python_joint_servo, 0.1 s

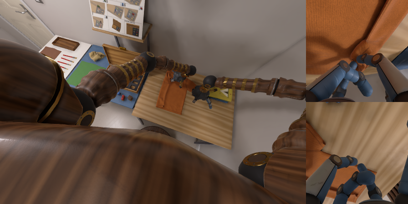R joints 45 83 -130 109 66 -58 -85, 550 -234 120, 0 -5 -100, -94 34 -2, 7, tips 0 -11 176, 140 0 161, 0 15 179, 26 0 113. L joints -3 63 -108 50 55 -77 42, 748 9 49, 21 41 -89, -89 46 -1, 6, tips 0 12 178, -26 0 114, 0 -13 179, -140 0 160. Torso joints 534. Base. Head 18 69. Camera 92 15 972, 34 12 -93, 31 -95 0
right.servo_j([0.777, 1.451, -2.268, 1.904, 1.149, -1.021, -1.483])
right.gripper.move(0.007)
right.move_thumb(0.000, -0.011, 0.176)
right.move_index(0.140, 0.000, 0.161)
right.move_middle(0.000, 0.015, 0.179)
right.move_ring(0.026, 0.000, 0.113)
left.servo_j([-0.050, 1.099, -1.878, 0.871, 0.954, -1.336, 0.733])
left.gripper.move(0.006)
left.move_thumb(0.000, 0.012, 0.178)
left.move_index(-0.026, 0.000, 0.114)
left.move_middle(0.000, -0.013, 0.179)
left.move_ring(-0.140, 0.000, 0.160)
torso.move(0.534)
base.move(0.000, 0.000, 0.000)
head.move(0.319, 1.197)

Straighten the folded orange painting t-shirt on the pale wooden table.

right.move_thumb(0.000, -0.012, 0.177)
right.move_ring(0.026, 0.000, 0.114)
left.gripper.move(0.018)
left.move_thumb(0.000, 0.022, 0.180)
left.move_middle(0.000, -0.019, 0.180)
